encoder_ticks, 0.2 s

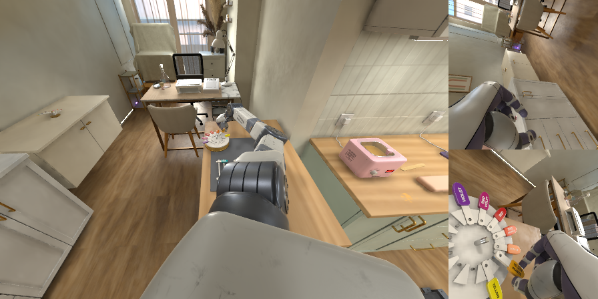R joints -20 65 37 52 70 -47 -41, 320 -868 77, -10 -30 -95, 95 -30 -1, 5, tips 15 33 125, 15 62 126, 6 44 68, -10 41 60, -21 40 55. L joints 93 93 -80 125 99 -49 -48, 480 339 324, 55 15 -82, -35 93 -6, 12, tips 15 -28 125, 16 -66 126, 7 -43 74, -10 -40 66, -22 -39 59. Torso joints 782. Base. Head -73 42. Camera 75 -80 640, 22 -71 -67, -96 -29 0
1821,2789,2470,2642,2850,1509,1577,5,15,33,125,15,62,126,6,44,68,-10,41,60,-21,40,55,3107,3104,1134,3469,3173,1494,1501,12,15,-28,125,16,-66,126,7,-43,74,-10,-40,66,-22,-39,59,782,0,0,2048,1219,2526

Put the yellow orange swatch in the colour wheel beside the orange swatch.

1833,2786,2462,2631,2860,1517,1549,0,15,38,123,16,56,124,6,44,67,-11,41,60,-21,40,55,3107,3105,1134,3469,3174,1495,1500,12,15,-27,125,15,-66,126,7,-43,74,-10,-40,65,-21,-39,59,782,0,0,2048,1221,2526
